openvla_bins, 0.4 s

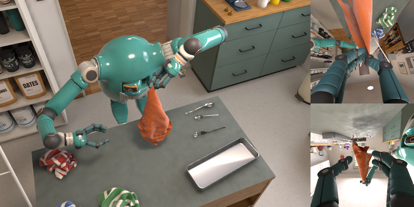R -241 150 1304, 92 -7 39, -32 -72 62, 46, tips 0 -32 146, 12 31 147, -12 31 146. L -7 -71 1177, -68 69 26, 32 59 -74, 0, tips 0 2 144, 12 -1 147, -12 -1 146. Base. Camera 2101, -1 -66 -76

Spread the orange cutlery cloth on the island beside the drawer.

128 128 128 128 128 128 92 128 128 128 128 128 128 128 128 128 128 128 128 128 128 128 0 128 128 128 128 128 128 128 128 128 128 128 128
